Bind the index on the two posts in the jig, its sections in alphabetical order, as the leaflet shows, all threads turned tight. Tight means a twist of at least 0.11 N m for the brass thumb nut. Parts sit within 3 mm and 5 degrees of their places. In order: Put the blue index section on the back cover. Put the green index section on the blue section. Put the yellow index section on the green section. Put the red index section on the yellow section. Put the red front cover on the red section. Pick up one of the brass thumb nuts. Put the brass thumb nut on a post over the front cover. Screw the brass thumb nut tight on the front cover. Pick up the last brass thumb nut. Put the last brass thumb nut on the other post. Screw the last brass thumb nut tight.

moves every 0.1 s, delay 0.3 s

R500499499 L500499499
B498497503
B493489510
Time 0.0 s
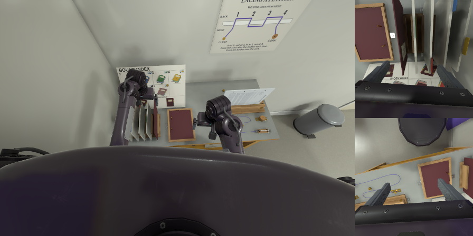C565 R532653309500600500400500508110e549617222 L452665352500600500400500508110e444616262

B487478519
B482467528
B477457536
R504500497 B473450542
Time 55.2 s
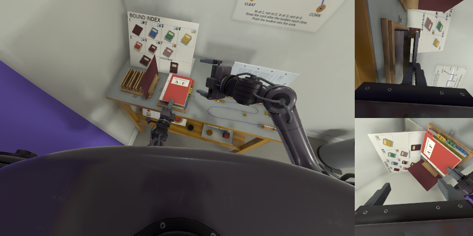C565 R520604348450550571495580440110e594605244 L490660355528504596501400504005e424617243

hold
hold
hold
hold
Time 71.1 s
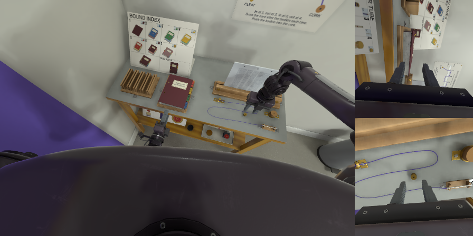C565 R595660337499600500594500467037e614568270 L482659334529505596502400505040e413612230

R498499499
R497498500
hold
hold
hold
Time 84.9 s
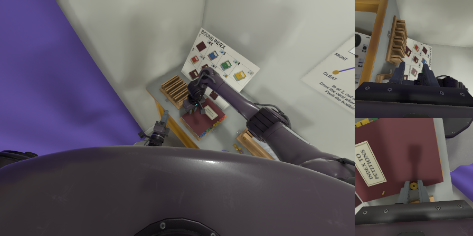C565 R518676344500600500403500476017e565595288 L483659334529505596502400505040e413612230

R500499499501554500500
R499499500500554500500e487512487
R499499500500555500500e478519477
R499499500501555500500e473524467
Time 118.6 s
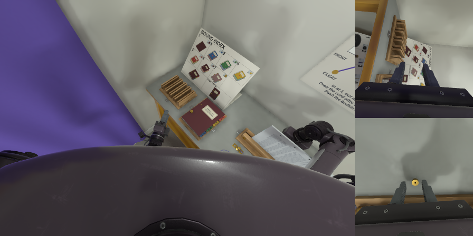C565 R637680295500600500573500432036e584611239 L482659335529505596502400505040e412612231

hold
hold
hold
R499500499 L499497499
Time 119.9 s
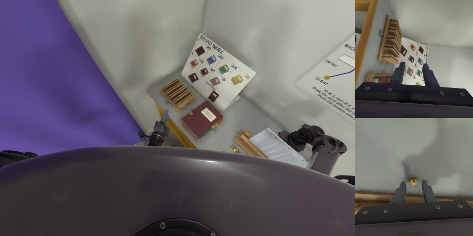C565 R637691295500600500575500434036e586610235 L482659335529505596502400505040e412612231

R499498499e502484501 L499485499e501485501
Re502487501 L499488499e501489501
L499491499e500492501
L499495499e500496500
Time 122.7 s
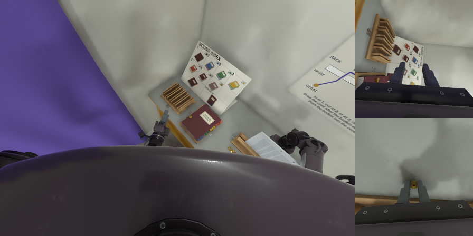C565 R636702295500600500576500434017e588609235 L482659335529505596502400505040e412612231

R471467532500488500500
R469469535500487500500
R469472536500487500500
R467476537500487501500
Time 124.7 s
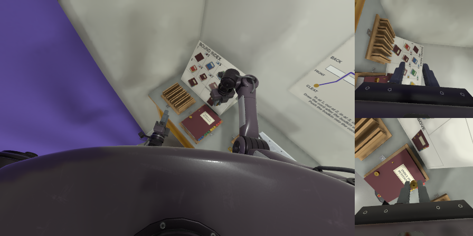C565 R549666353500600500597500524017e554608273 L483659334529505596502400505040e413612230

R480495504500495501500
R490497501
hold
hold
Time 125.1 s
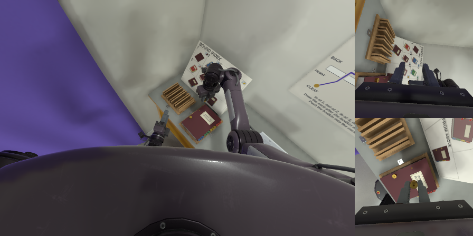C565 R534663357500600500594500535017e551605278 L483659334529505596502400505040e413612230

R501499499
hold
R500504499e501504501 L500504500e501505502
R500511499e501512500 L500512499e501513502
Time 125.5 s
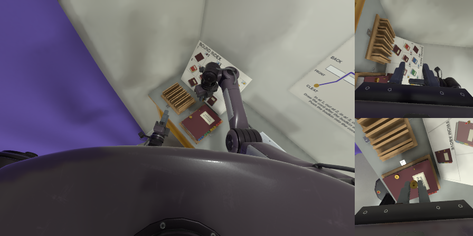C565 R533663357500600500594500535017e550605278 L483659334529505596502400505040e413612230

R500519498e502518501 L500519499e501519501
R500524499e505519502 L501524499e503522501
R500524499e505519502 L501524499e503522501
R501520499e502519502 L500520499e501521501
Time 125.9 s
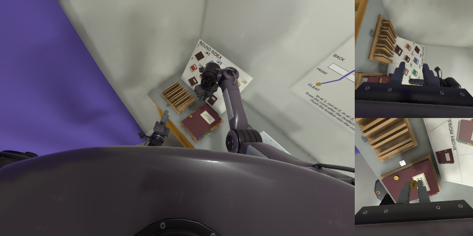C565 R533664357500600500593500535017e551605278 L483659334529505596502400505040e413612231

R501519499e501520501 L500519499e500521501
R500519499e501520501 L500519499e500521501
R499515499e498519501 L500516499e498520501
R500508499e496515502 L500509499e497515501
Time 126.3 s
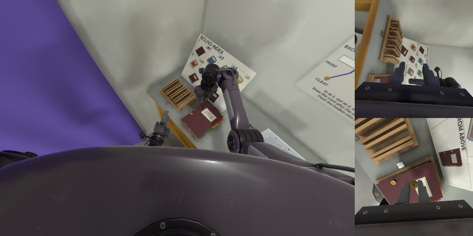C565 R533665357500600500593500535017e551605278 L483660334529505596502400505040e414612230

L500502499e498506500
hold
hold
hold
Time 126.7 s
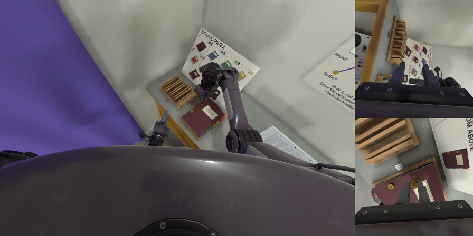C565 R533663357500600500594500535017e550605278 L483658334529505596502400505040e413612230

R500501499
R500507499
R501513498
R502516498
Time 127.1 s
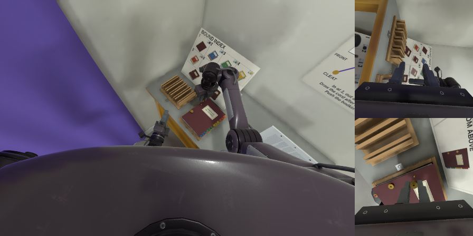C565 R533663357500600500594500535017e550605278 L483659334529505596502400505040e413612230

R502517499
R501512499
R500508499
R500506499
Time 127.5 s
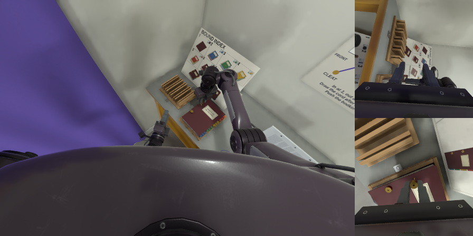C565 R534670357500600500594500535017e555605278 L483659334529505596502400505040e413612230

R501505499
R500505499
R500505499
R500503499
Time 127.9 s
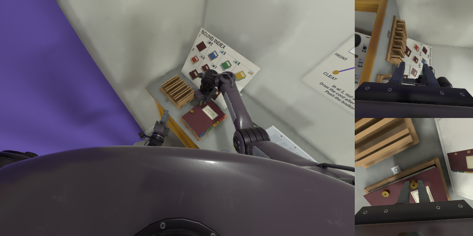C565 R534674357500600500594500535017e557604278 L483659334529505596502400505040e413612230

hold
hold
R500500499500512500500
R500500499500526500500
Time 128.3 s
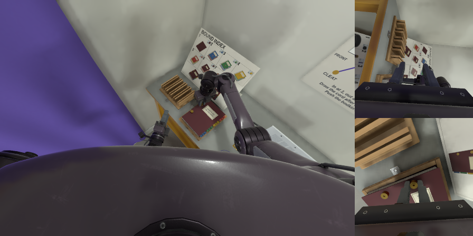C565 R534675357500600500594500535017e557604279 L483659334529505596502400505040e413612231

R500500499500540500500
R500500499500550500500
R500500499500554500500
R500500499500555500500
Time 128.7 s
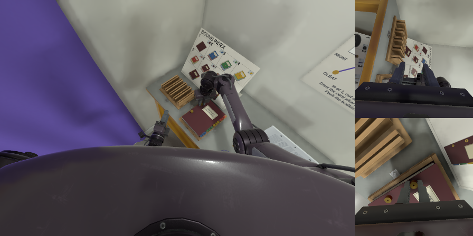C565 R534675357500600500600500500017e555606276 L483659334529505596502400505040e413612231

R500500499500555500500
R500500499500555500500
R500500499500555500500
R500500499500555500500
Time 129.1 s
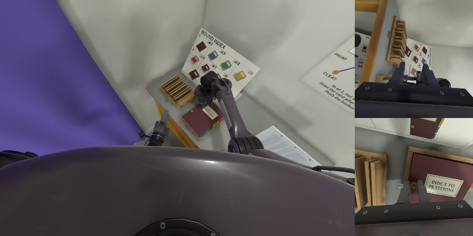C565 R534675357500600500568500426017e552609271 L483659334529505596502400505040e413612231

R500500498500554500500
R500500498500554500500
R500500498500554500500
R500500498500554501500
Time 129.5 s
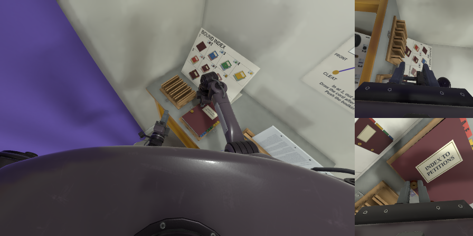C565 R534675357500600500490500400017e549611268 L483659334529505596502400505040e413612231

R500500498500554501500e488497504
R500500498500555500500
R499500498499555500500
R499500498499554501500e493496506
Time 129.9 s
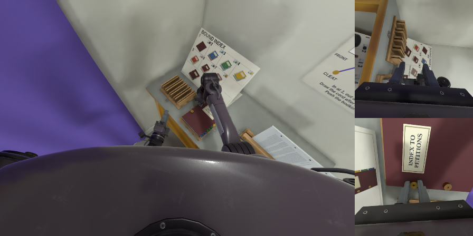C565 R534675357500600500420500440017e545610268 L483659334529505596502400505040e413612230

R499500498500554501500e498498503
R499500498500554500500e499499501
R499500498500554501500e500500501
R499500498500555501500e500500501
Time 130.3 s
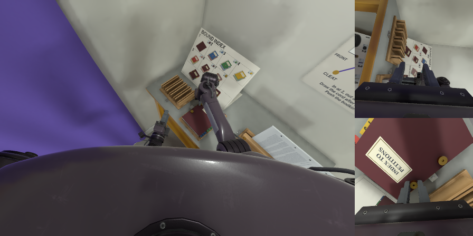C565 R534675357500600500402500519017e542609270 L483659334529505596502400505040e413612230

R499500498500554501500e499499502
R499500499500554501500e499499503
R499500499500555501500e499499502
R499500499500554500500e500499502
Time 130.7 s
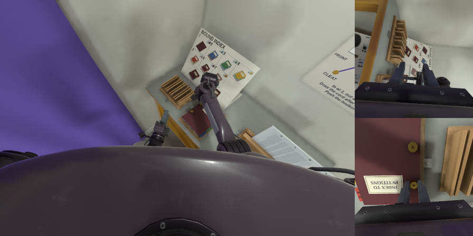C565 R534675357500600501448500586017e542609269 L483659334529505596502400505040e413612230

R499500499500554500500e499499502
R499500499500554501500e498499502
R499500499500555501500e499499501
R499500499500555500500e500499501
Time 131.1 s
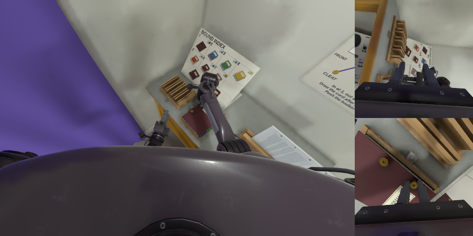C565 R534675357500600500529500596017e542609270 L483659334529505596502400505040e413612231

R500500499500554500500e498499502
R500500499500552500500e498499502
R500500499500544500500e499499501
R500500499500532500510
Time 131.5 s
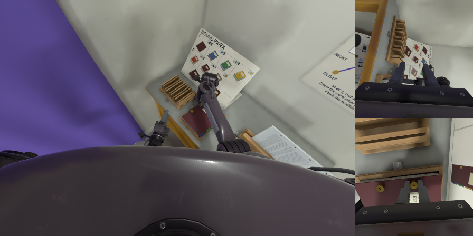C565 R534675357500600500590500543017e542609270 L483659334529505596502400505040e413612231

R500500499500518500508
Re501500500
hold
hold
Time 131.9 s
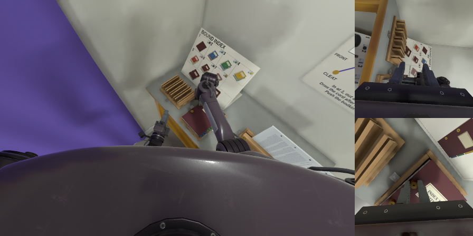C565 R534676357500600500600500494022e542609270 L483659334529505596502400505040e413612231

hold
R500499499
hold
hold
hold
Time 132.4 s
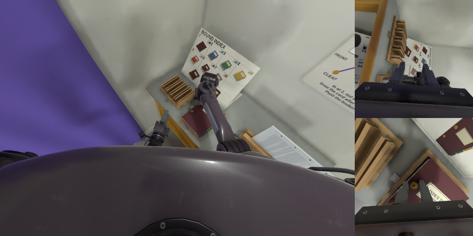C565 R534676357500600500600500494025e542609270 L483659334529505596502400505040e413612230

hold
R502499499
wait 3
R501500499500488500500
R501500499500473500500
R501499499500460500500
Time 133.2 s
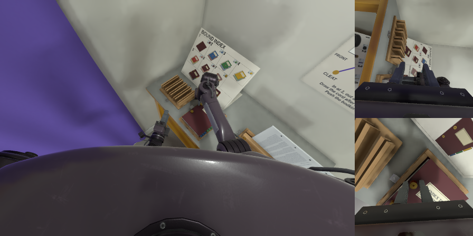C565 R534676357500600500600500494025e543609270 L483659334529505596502400505040e413612230

R500499499500451501500
R500499499500446501500
R500499499501445500500
R501500499501446500500
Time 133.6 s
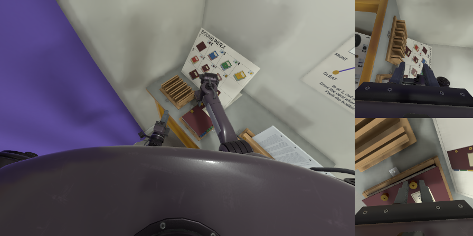C565 R534676357500600500587500549025e545610268 L483659334529505596502400505040e413612230

R500500499500446501500
R500499500500446501500
R501499499500446500500
R501499499500446500500
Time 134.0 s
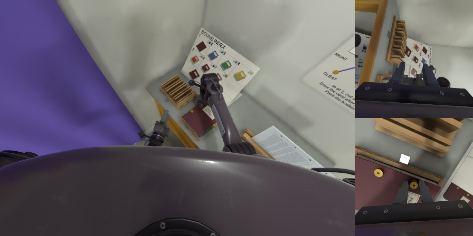C565 R534676357500600500522500598025e548611268 L483659334529505596502400505040e413612231

R500499499500446500500
R500499499500446500500
R500499499500446500500
R500499499500446500500
